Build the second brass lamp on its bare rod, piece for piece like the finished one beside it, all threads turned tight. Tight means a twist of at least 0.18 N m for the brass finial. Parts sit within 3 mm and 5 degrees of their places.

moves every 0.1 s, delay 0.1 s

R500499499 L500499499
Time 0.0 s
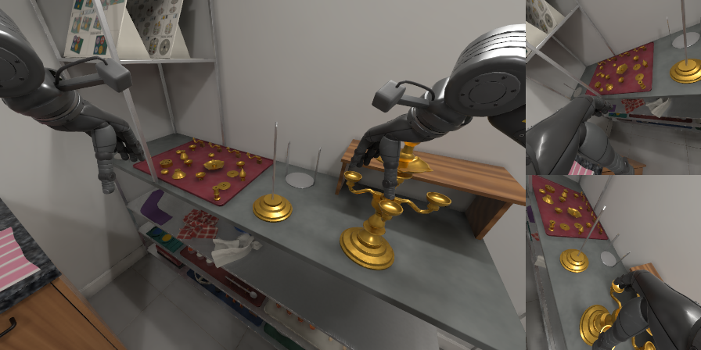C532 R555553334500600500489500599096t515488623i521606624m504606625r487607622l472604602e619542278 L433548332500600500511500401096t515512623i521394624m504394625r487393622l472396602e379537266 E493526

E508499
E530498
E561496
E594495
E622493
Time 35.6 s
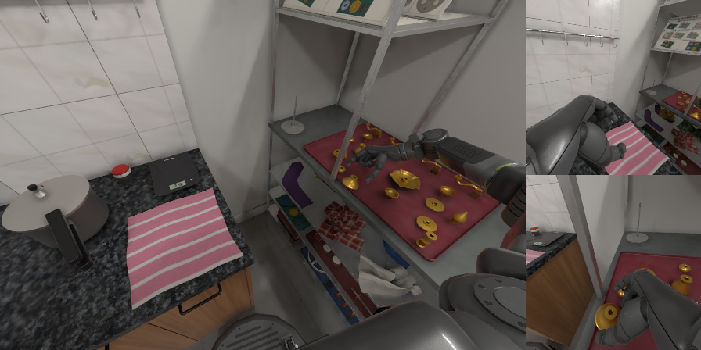C546 R587624373444577471455501589052t515501625i515593626m507544574r490540566l479539560e618567294 L400551277564572528520520404040t515480624i521426625m504426625r488425622l473423609e379546167 E482545

hold
R499499500500499500500
hold
hold
R499503501
R497508501500501500500
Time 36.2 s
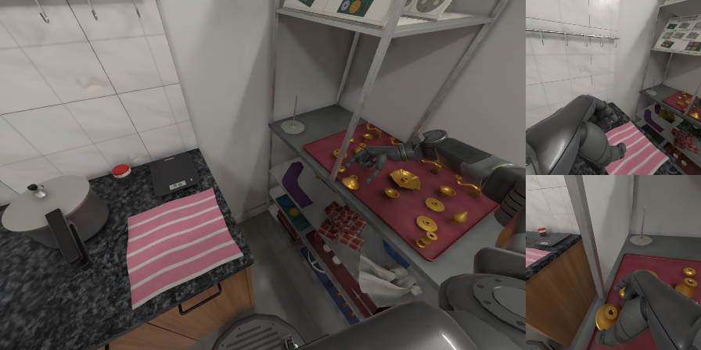C546 R586624373444577470453500588052t515501625i515593626m507544574r490540566l479539560e618568295 L400551277564572528520520404040t515480624i521426625m504426625r488425622l473423609e379546167 E482545

R496514500
R495519499500501500500
R496522500
R498522500500501500500
R500518501
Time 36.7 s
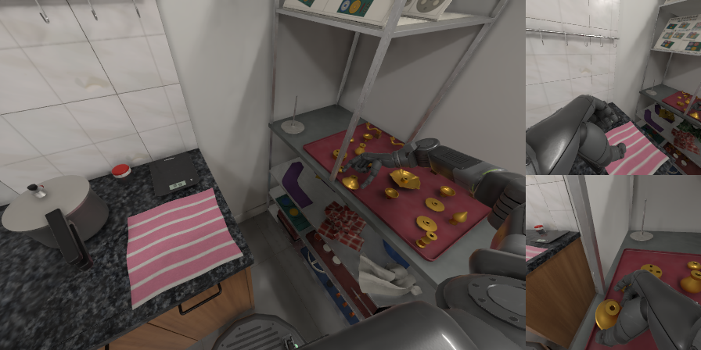C546 R585633373443577471454500589052t515501625i515593626m507544574r490540566l479539560e616572296 L400551277564572528520520404040t515480624i521426625m504426625r488425622l473423609e379546167 E482545

R500514500
R499507500
hold
R498502500
Rt500505500i501495500
Rt500514501i501486501m500500497r500501498l500500498
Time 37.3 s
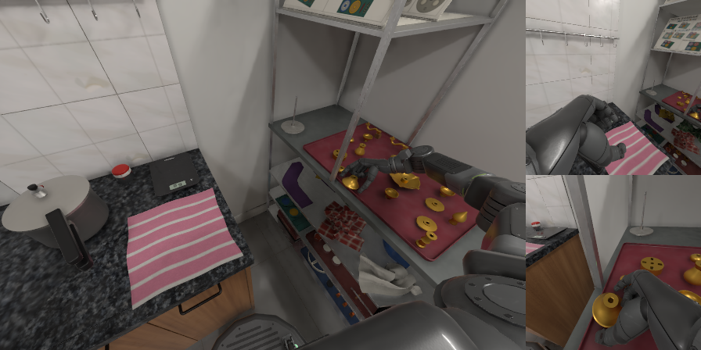C546 R585638373443577471455500589053t516501625i515593626m507544574r490540566l479539560e615574297 L400551277564572528520520404040t515480624i521426625m504426625r488425622l473423609e379546167 E482545

Rt500525499i501476499r500500497
Rt500527498i501475498m500500497l501500497
Rt499524496i501478496m500500497r500500497
Rt500525495i502476495m500500497r500500497l501500498
Rt500525495i502475495m500500497l500500498
Rt500527495i502473495m500500497r500500497l500500498
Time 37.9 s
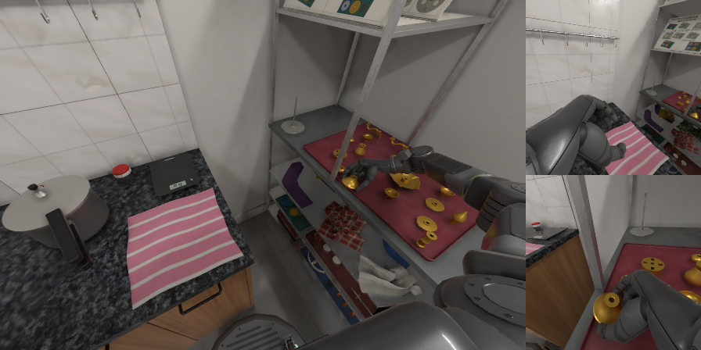C546 R585638373443577471455499589037t517511625i516582626m507544569r490540561l479539556e615574296 L400551277564572528520520404040t515480624i521426625m504426625r488425622l473423609e379546167 E482545

Rm500500497l500500498
R500501500
R500496500i502474495m500500497r500501498l500501498
R500489500
R500478501501500498500
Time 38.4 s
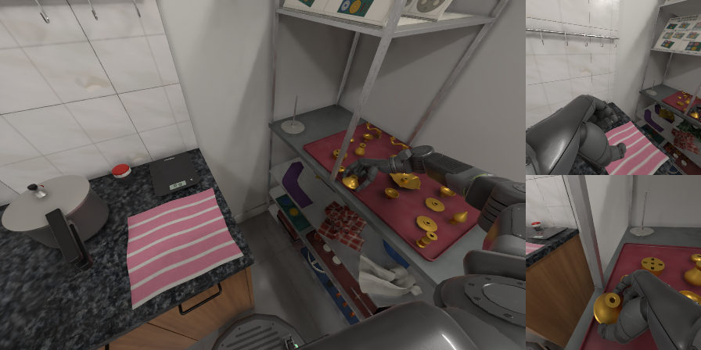C546 R585636373443577471455500589037t515511625i515582626m507544564r490541558l479540552e616573295 L400551277564572528520520404040t515480624i521426625m504426625r488425622l473423609e379546166 E482545

R499468501503500495500m500501499r500501499l500501499
R500456501505500491500
R503448502506500489500
R512447506505500491500r499501499l500501499
R520449509503500495500
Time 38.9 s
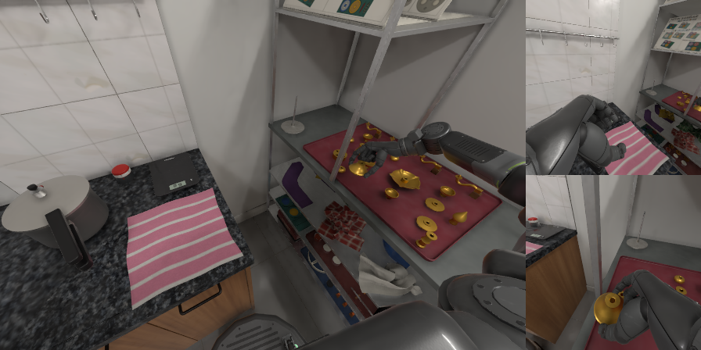C546 R588615374455587478455499589037t515511625i515582626m507545563r490542557l478542551e622562289 L400551277564572528520520404040t515480624i521426625m504426625r488425622l473423609e379546167 E482545

R523451504501501498500
R522451495500502500500
R518451484500502500500
R513451476500503500500
R507453468500503500500
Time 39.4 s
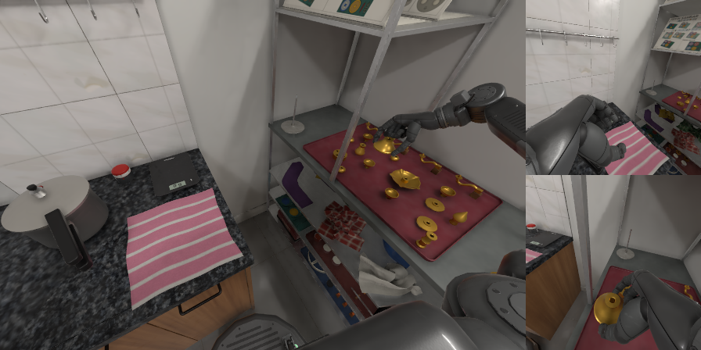C546 R598589369456588481458499591037t515511625i515582626m507545563r490542556l478542551e626554281 L400551277564572528520520404040t515480624i521426625m504426625r488425622l473423609e379546166 E482545

R502459462500503500500
R495468457500503500500t503527495r500501500
R490477453499503500500
R485485450499503501500
R483489449500503501500e502484444
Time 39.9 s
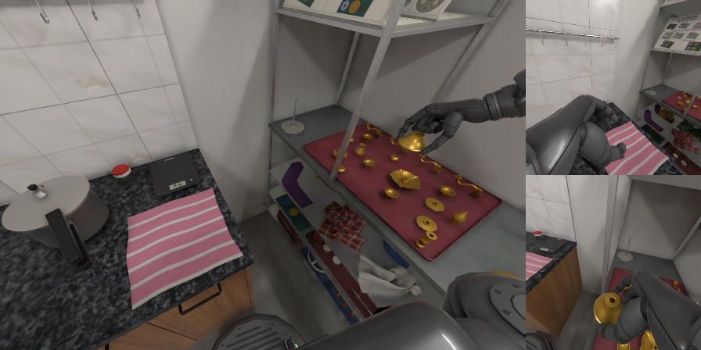C546 R596574346455588483464499593037t516511625i515582626m507545563r490543556l478542551e631543256 L400551277564572528520520404040t515480624i521426625m504426625r488425622l473423609e379546167 E482545

R482491448500503501500
R482491450499503500500
R482492453499503500500
R484493457499502500500
R488494469500502501500
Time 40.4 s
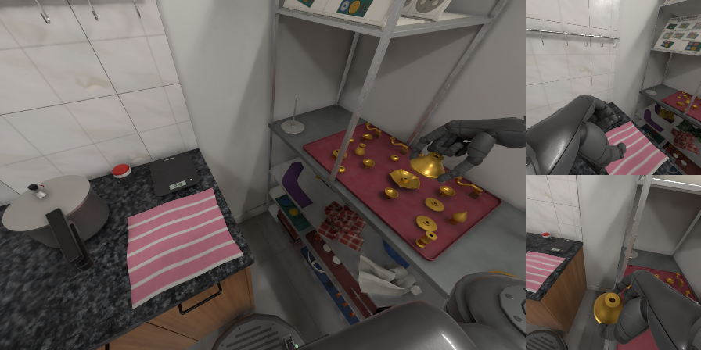C546 R586570320454588486469499595037t516511624i515582626m507545563r490543556l478542551e628537229 L400551278564572528520520404040t515480624i521426625m504426625r488425622l473423609e379546168 E482545

R493495481
R497498492
hold
hold
R500499502499500500500
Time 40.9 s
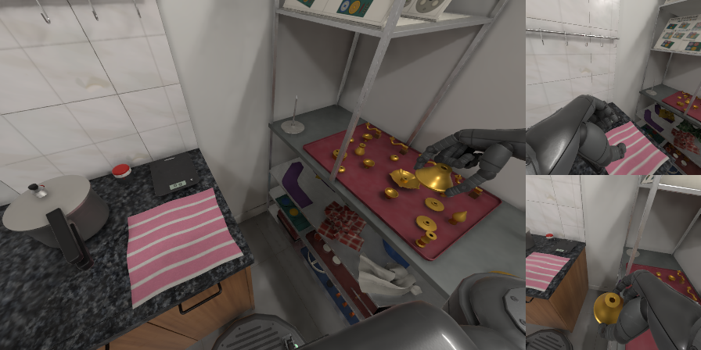C546 R585569315453587487470499595037t516511624i515582626m507545563r490543556l478542551e626537223 L400551278564572528520520404040t515480624i521426625m504426625r488425622l473423609e379546168 E482545

hold
hold
hold
B500500495
B500499487
B501499477
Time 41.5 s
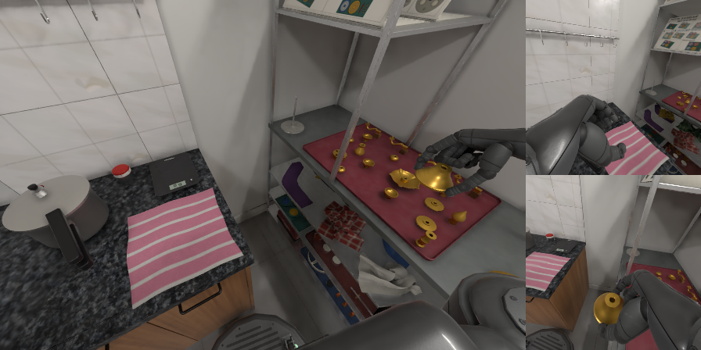C546 R585569315453587486470499595037t516511624i515582626m507545563r490543556l478542551e626537222 L400551278564572528520520404040t515480624i521426625m504426625r488425622l473423609e378546168 E482545

B501499469
B501499460
B502498451
B502497444
B502497437
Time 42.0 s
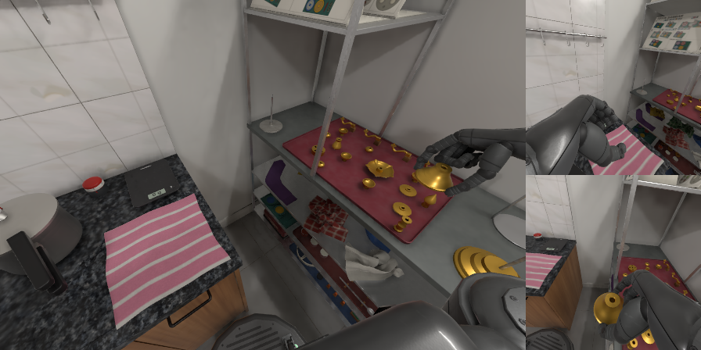C546 R585569315453587486470499595037t516511624i515582626m507545563r490543556l478542551e626537221 L400551278564571528520520404040t515480624i521426625m504426625r488425622l473423609e378546171 E482545

R500499501 B502497431
B503497427
B503497424
B502497422
B502497419
